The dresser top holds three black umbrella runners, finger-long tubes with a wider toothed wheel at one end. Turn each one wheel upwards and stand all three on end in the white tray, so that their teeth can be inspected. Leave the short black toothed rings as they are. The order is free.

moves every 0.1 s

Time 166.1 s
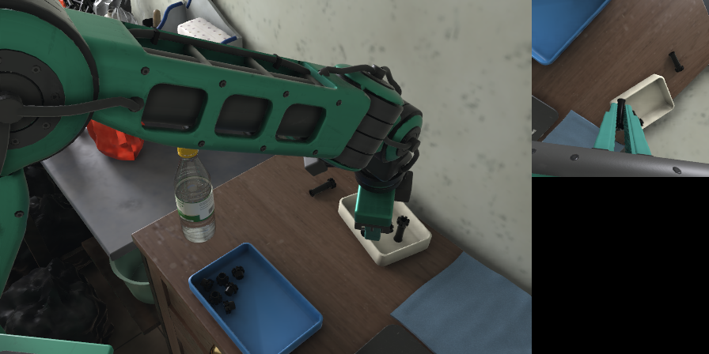C544 R546658384516596523519474595013e455540320

R506498521497490483500
R506498522497490483500
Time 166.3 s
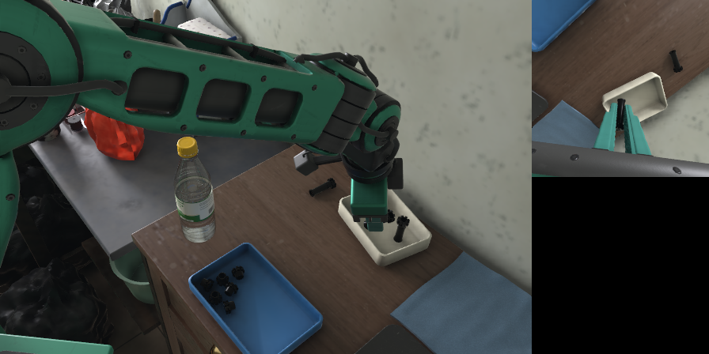C544 R548658388526594523508475596013e451540324

R506499522497489483500
R506500521496489483500
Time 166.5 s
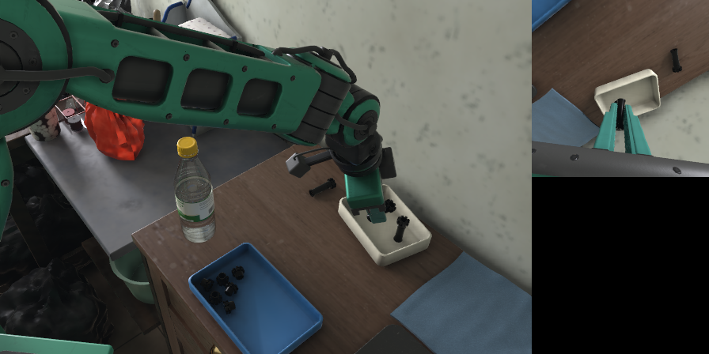C544 R549658393535591523497477597013e449540327

R506500521497490483500
R506501521497490483500
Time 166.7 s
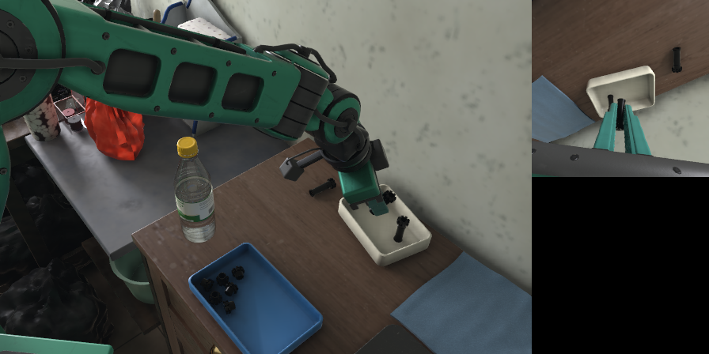C544 R551658396542588523490479597013e446540330

R507503520497490483500
R506504520497489484500
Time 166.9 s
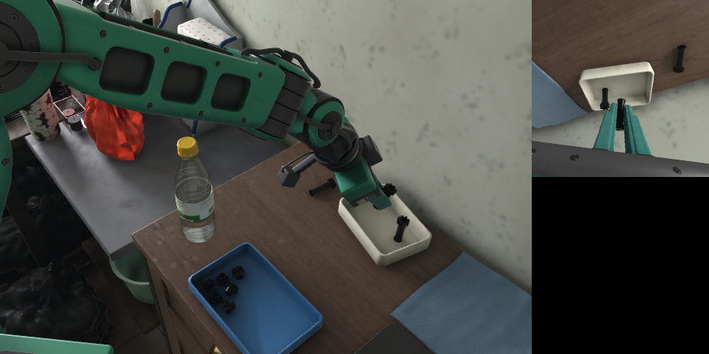C544 R552659401551583524480484597013e445541333

R506504520497489484500
R506506520497490484500
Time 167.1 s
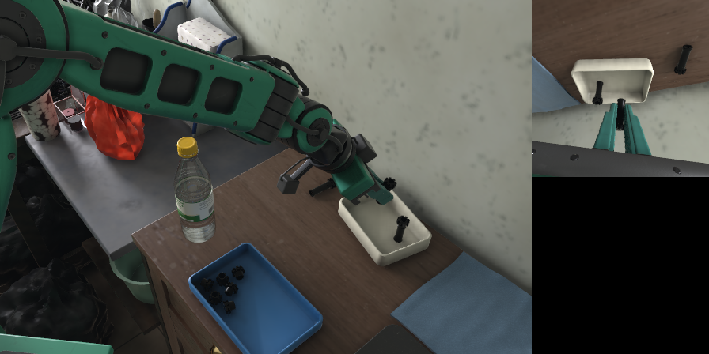C544 R554660406559576528468491594013e444543337

R505508517497491485500e506517525
R504508513498492488500e507517523
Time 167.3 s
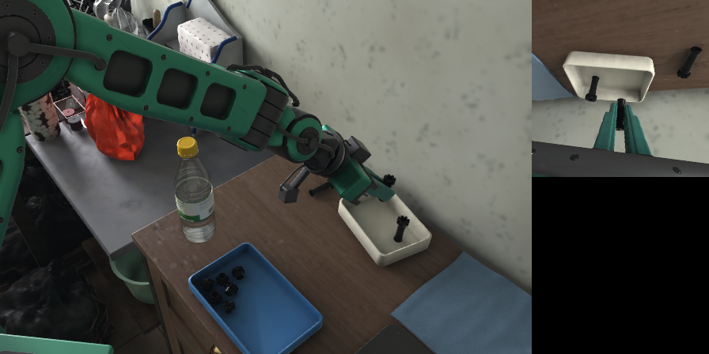C544 R556662409564571529463495593013e443545341

R503507508499495492500e510515517
R502507504499498496500
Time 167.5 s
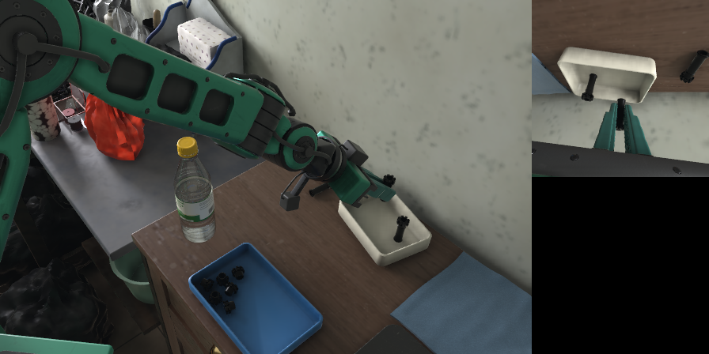C544 R557664410567568531459499591013e443547344

R500504503500499498500
hold
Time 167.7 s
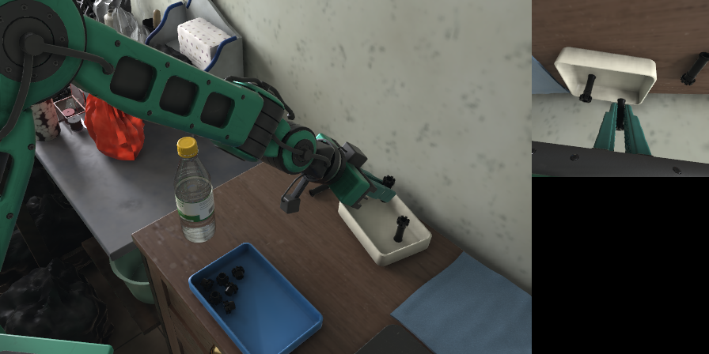C544 R557665411568567532458500591013e444548345

hold
hold
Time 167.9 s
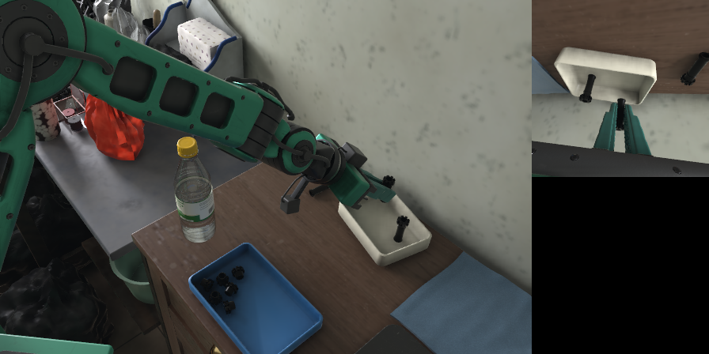C544 R557665411568566532458500591013e444548345

R499505500
R499512500499500500500
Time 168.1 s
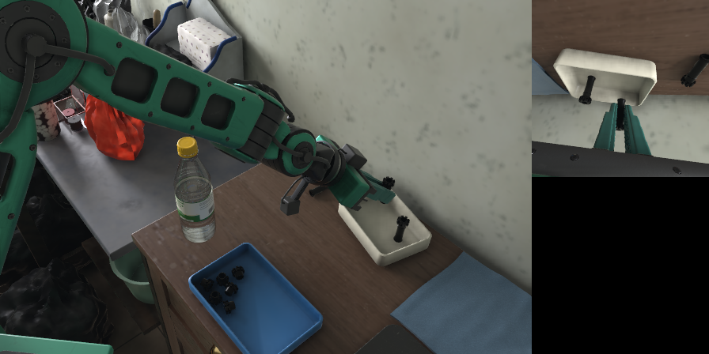C544 R557667411568567532458500591013e444548346

R499517500
R499518500
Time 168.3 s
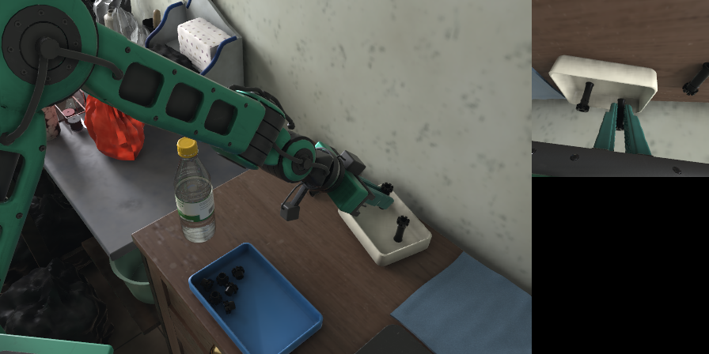C544 R557671411568567531458500591013e445550347

R499515500
R499511500
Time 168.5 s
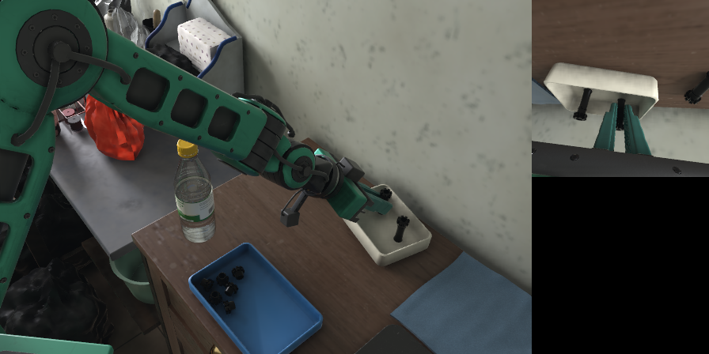C544 R557674411568567531458500591013e446552349

R499506500
R499503500
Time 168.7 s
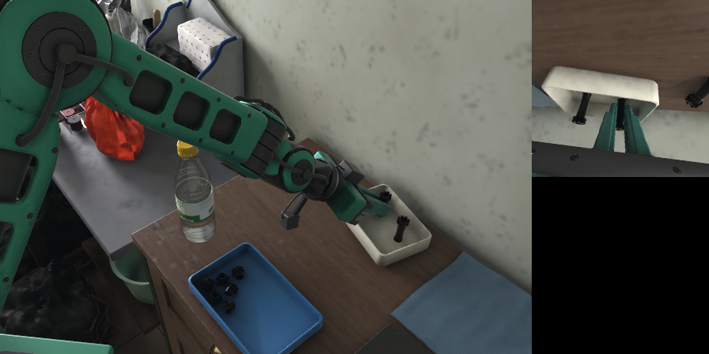C544 R557675411568567531458500591013e447553350

hold
hold
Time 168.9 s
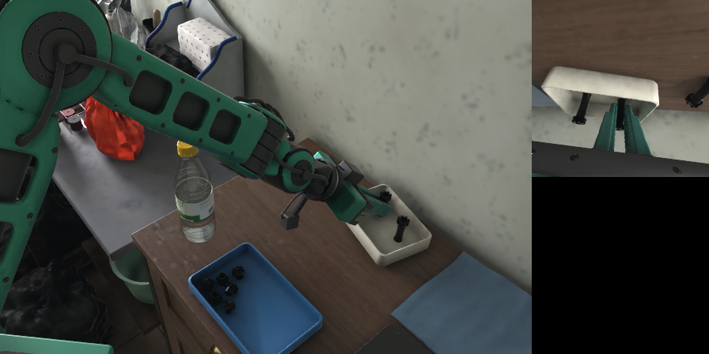C544 R557675411568566531458500591013e447553350

R499501500500500500512
hold
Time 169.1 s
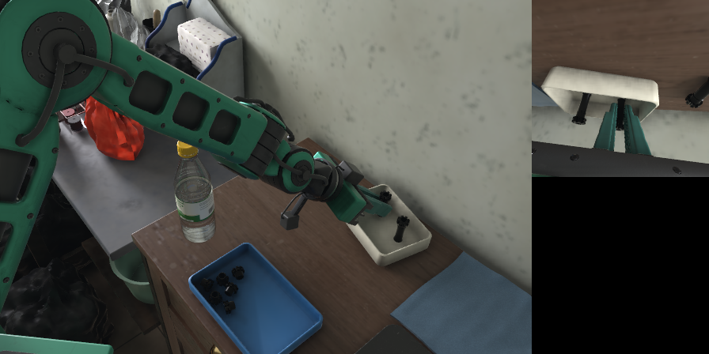C544 R557675411568566531458500591013e447553350

hold
hold
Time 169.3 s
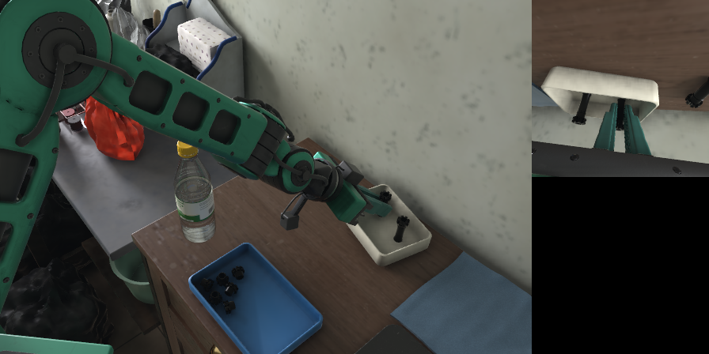C544 R557675411568566531458500591013e447553350

hold
hold
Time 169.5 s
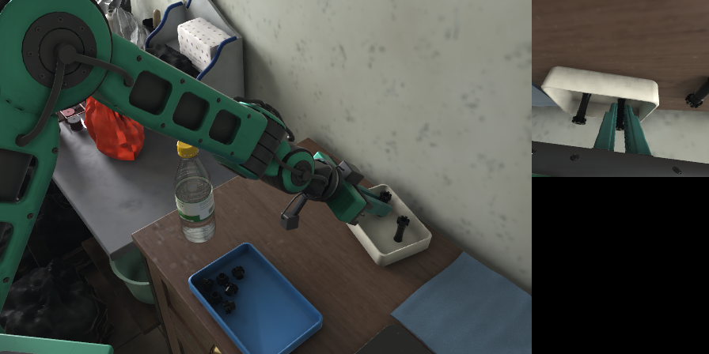C544 R557675411568566531458500591013e447553350

hold
hold
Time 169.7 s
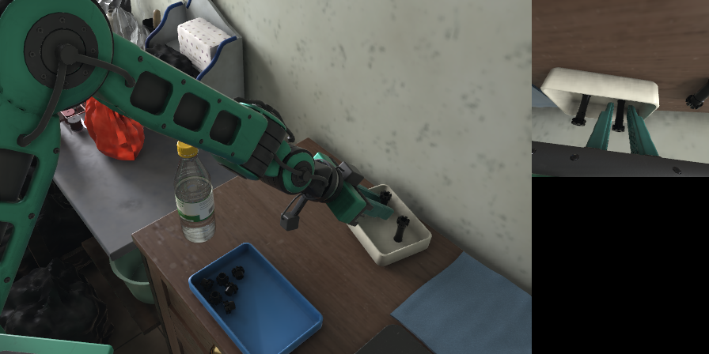C544 R557675411568566531458500591025e447553350

R496496499
R492491497
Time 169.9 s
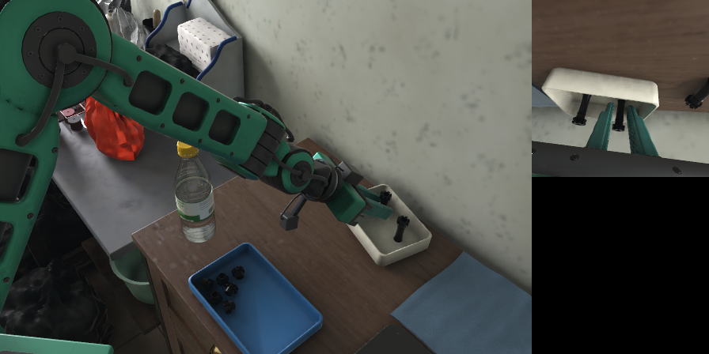C544 R557675411568567531458500591025e447552350

R487485495
R484483493
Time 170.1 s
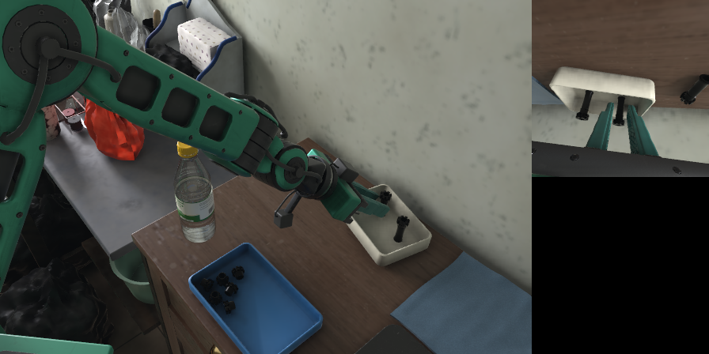C544 R555672410568566531458500591025e445550348

R481480495499500501500
R478474498498500504500
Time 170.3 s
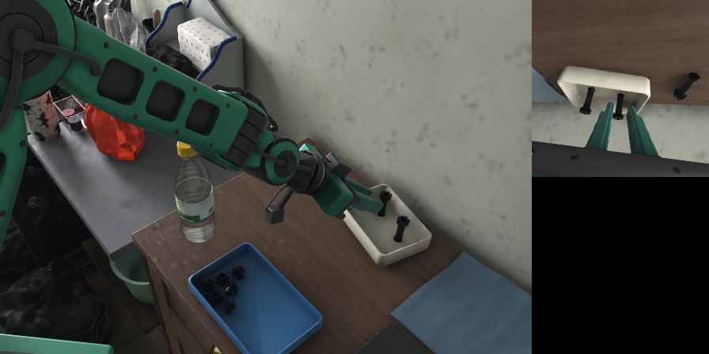C544 R550667408567567531458500591025e442547345

R477474503496499508535
R477480509493498512500
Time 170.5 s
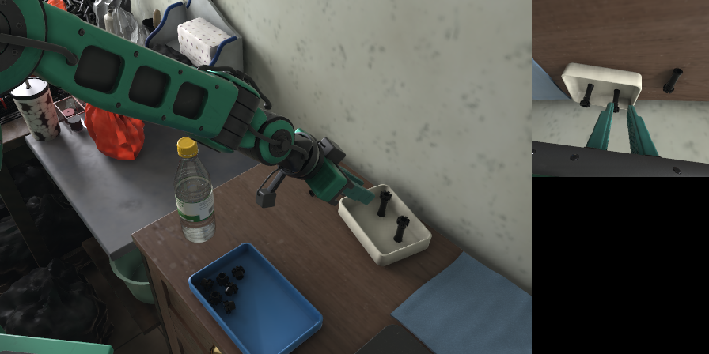C544 R545662409562573529457500590025e439543340

R479487514492498514500
R481491515492498515500
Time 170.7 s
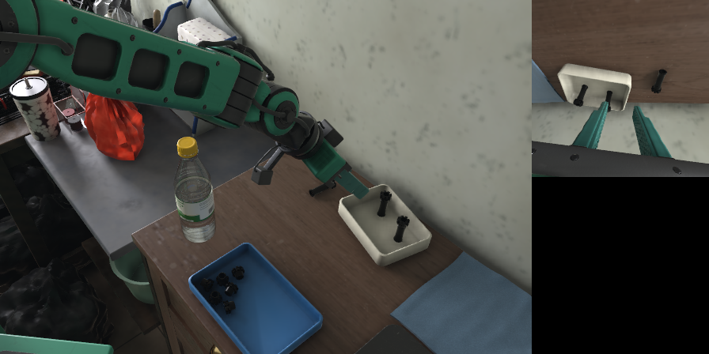C544 R542660412556579527456501590046e438542339

R483494515492498515500
R484497516491498515500
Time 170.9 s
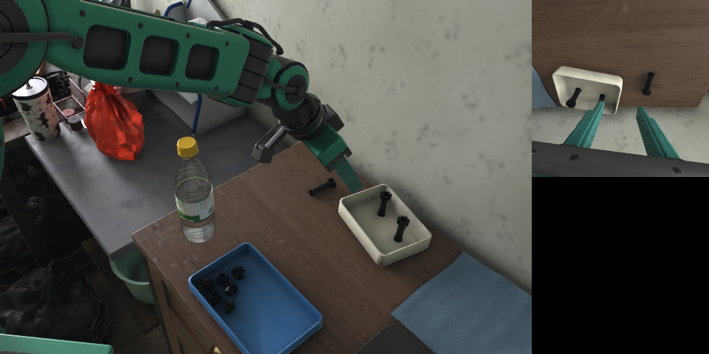C544 R538659415546586523454501589060e439543339

R485500515491498515500
R486501516492498516500
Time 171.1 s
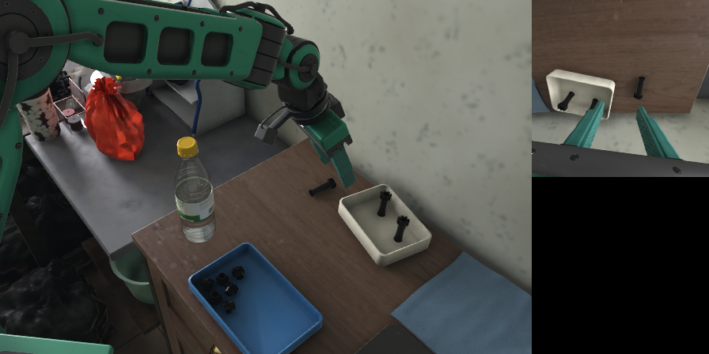C544 R534659419533593516453502588060e442545342

R486503515492498515500
R487506515492498515500
